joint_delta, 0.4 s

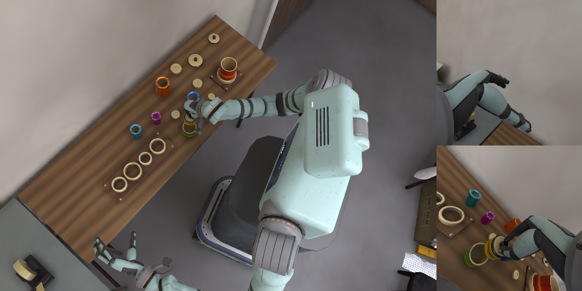R joints 12 15 -32 115 27 -116 92, 405 -142 163, 0 -1 -100, 95 -32 0, 4, tips 13 27 104, 13 50 105, 5 38 53. L joints -17 31 24 126 81 -34 41, 401 370 380, 67 -68 -28, -73 -57 -37, 81, tips 13 10 103, 18 -89 104, 3 -89 105. Torso joints 387. Base. Camera 202 380 1448, 4 -33 -94, -91 -40 10

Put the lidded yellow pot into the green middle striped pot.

R501534458463480593487496t501509497i501492497m500500500 L500500500499501501499500 B500500500
